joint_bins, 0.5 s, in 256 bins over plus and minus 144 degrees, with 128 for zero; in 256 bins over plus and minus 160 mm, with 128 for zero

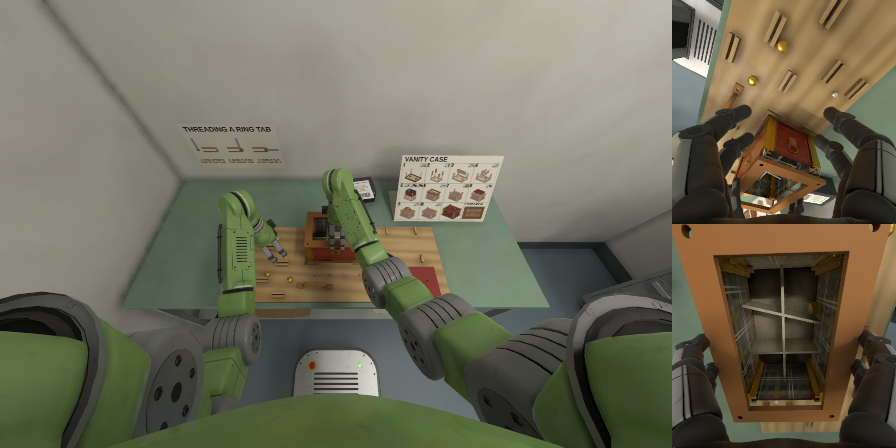R joints -22 29 9 64 134 128 -24, 568 -3 151, 1 0 -100, -100 0 -1, 126, tips 19 -86 139, 18 85 139, -18 85 140, -18 -86 139. L joints 9 -20 61 67 142 131 -24, 480 217 177, 8 -15 -98, 87 50 0, 80, tips 19 52 147, 18 -44 147, -18 -44 147, -18 44 147. Torso joints 841. Base. Head 0 56. Camera 105 2 875, 56 0 -83, 0 -100 0

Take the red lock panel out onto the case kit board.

139 120 134 134 124 134 113 255 128 129 128 128 125 128 128 126 128 128 130 128 125 129 127 127 129 127 127 88 128 116 128 128 142 128 128 142 128 128 114 128 128 128 128 128 128 128
